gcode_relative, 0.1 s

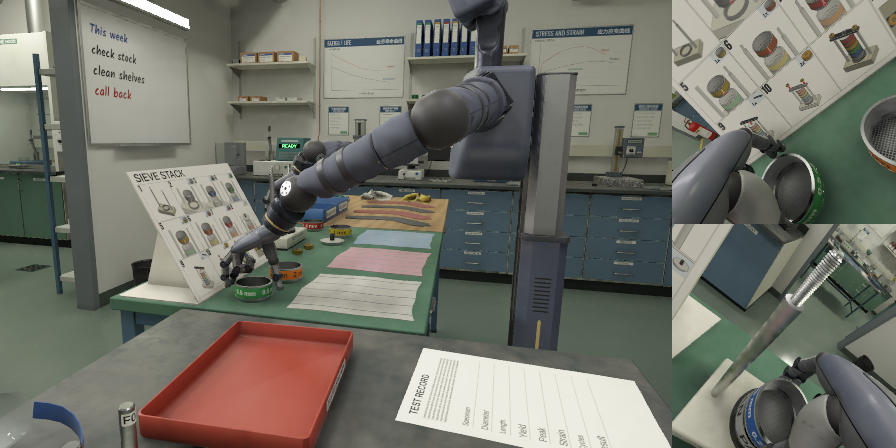R 651 -54 923, 0 0 -100, 100 -1 0, 70, tips 15 4 125, 24 89 126, 6 90 125, -10 43 56, -22 42 51. L 518 448 854, 0 0 -100, -100 0 0, 96, tips 15 9 124, 23 -103 125, 6 -104 125, -10 -40 66, -21 -39 59. Base. Camera 117 1311 1150, 25 -95 -18, -97 -25 1

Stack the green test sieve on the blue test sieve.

T1 G91 G1 X-0.4 Y-0.1 Z-1.0 A0.0 B0.0 C0.0 S55.2
T1 M100 (thumb) 0.0 -2.8 1.3
T1 M100 (index) -0.1 2.0 -0.1
T1 M100 (middle) 0.0 1.7 0.8
